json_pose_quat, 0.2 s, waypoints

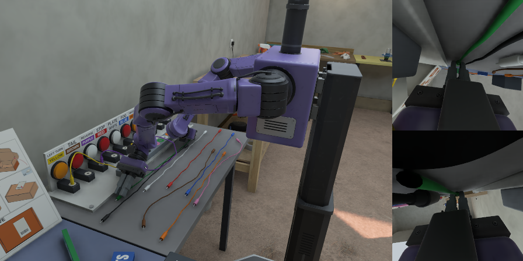R 474 -260 19, 0 -86 -52, 100 -2 3, 9. L 510 289 20, 2 78 -63, -100 3 0, 10. Base. Camera -29 1000 634, 33 -86 -40, -93 -37 4
{"right": {"position": [0.474, -0.260, 0.019], "rotation": [0.354, 0.627, 0.604, -0.342], "gripper": 0.009}, "left": {"position": [0.510, 0.289, 0.020], "rotation": [0.311, -0.629, 0.647, 0.300], "gripper": 0.010}, "base": [0.000, 0.000, 0.000]}

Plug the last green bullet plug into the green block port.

{"right": {"position": [0.466, -0.263, 0.023], "rotation": [0.346, 0.635, 0.604, -0.333], "gripper": 0.000}, "left": {"position": [0.500, 0.289, 0.025], "rotation": [0.306, -0.641, 0.642, 0.289], "gripper": 0.000}, "base": [0.000, 0.000, -0.001]}
